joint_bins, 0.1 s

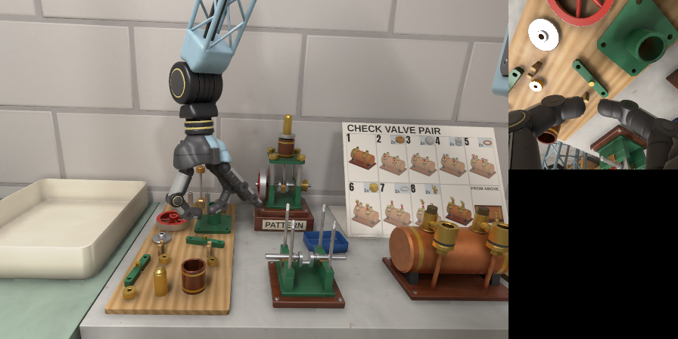R joints -50 67 7 80 -10 42 96, 485 593 81, -7 -11 -99, 83 -56 0, 14, tips 0 -22 157, 30 124 158, 0 15 159, -30 120 161. Torso joints 775. Base. Camera -63 310 376, 91 29 -29, 32 -95 4

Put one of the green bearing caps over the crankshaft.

128 129 128 127 128 128 128 19 128 128 127 128 126 130 128 124 126 128 128 128 128 128 128 128
